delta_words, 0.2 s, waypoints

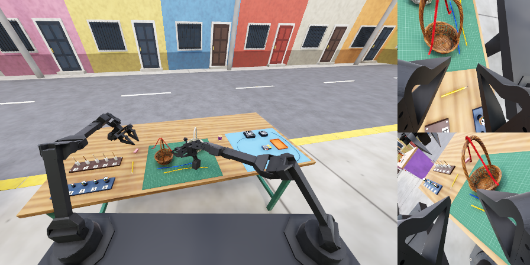R -134 528 560, -81 49 34, 52 31 80, 42. L -391 516 629, 66 72 -20, -15 -14 -98, 42. Camera 1523, 0 58 82, 100 0 0

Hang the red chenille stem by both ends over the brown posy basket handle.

done
